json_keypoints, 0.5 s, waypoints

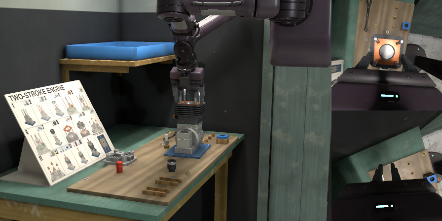R 515 -400 134, -9 -28 -96, -95 31 0, 22. L 442 -92 202, 2 -35 -94, -100 -6 0, 84. Base. Camera -92 1596 475, 34 -92 -17, -94 -35 0
{"right": {"points": [526.6, -366.5, 249.1, 535.2, -406.8, 134.4, 495.3, -393.7, 134.5]}, "left": {"points": [438.9, -50.0, 314.1, 390.0, -95.5, 201.8, 493.4, -89.2, 202.0]}, "base": [0.0, 0.0, 0.000]}

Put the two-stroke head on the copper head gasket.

{"right": {"points": [526.9, -366.5, 248.7, 535.6, -406.8, 134.0, 495.7, -393.8, 134.1]}, "left": {"points": [434.9, -24.7, 339.1, 384.0, -70.5, 226.8, 491.4, -63.9, 227.0]}, "base": [-0.4, 0.2, 0.000]}
